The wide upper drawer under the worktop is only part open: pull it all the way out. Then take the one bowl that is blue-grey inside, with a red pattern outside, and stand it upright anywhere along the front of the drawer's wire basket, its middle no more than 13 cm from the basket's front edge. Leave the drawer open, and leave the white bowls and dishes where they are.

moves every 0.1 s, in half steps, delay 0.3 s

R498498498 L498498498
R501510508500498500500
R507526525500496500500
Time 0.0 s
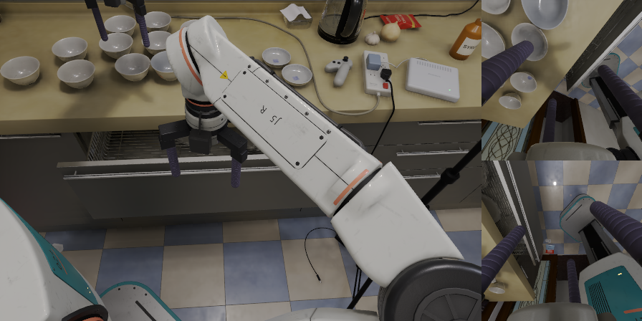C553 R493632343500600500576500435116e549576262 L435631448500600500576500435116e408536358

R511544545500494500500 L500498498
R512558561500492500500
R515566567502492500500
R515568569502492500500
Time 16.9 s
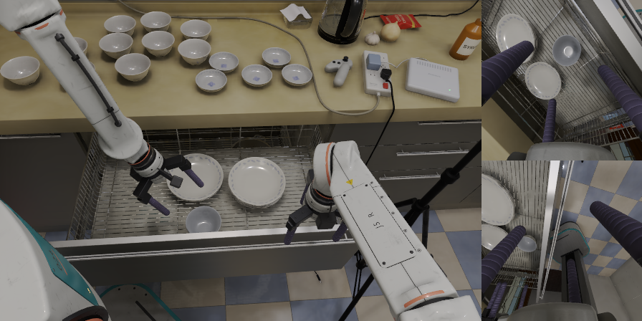C553 R551680333500600500590500456116e556593237 L470692364539592503460520410116e412541365

done
